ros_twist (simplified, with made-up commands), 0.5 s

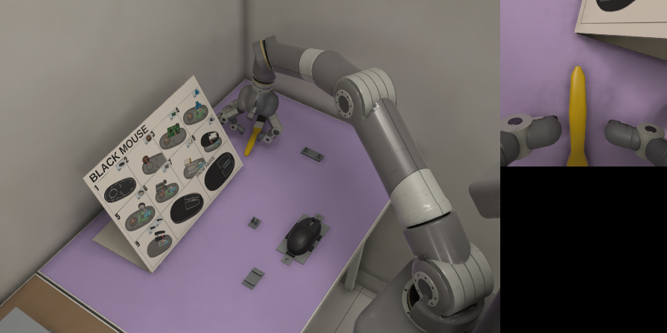R 761 -169 41, 8 17 -98, 90 42 14, 37, tips 0 -31 159, 30 110 168, 0 28 160, -30 109 169. Base. Camera -78 694 1220, 47 -48 -74, -72 -70 0

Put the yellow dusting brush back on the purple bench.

twist: {linear: {x: 0.000, y: 0.000, z: 0.124}, angular: {x: 0.00, y: 0.00, z: 0.00}}
gripper: {position: 0.045}
thumb: {thumb_x: 0.000, thumb_y: 0.001, thumb_z: -0.003}
index: {index_x: 0.000, index_y: 0.014, index_z: -0.012}
middle: {middle_x: 0.000, middle_y: 0.000, middle_z: 0.000}
ring: {ring_x: 0.000, ring_y: 0.016, ring_z: -0.013}
cmd_vel: {linear: {x: 0.000, y: 0.000}, angular: {z: 0.000}}
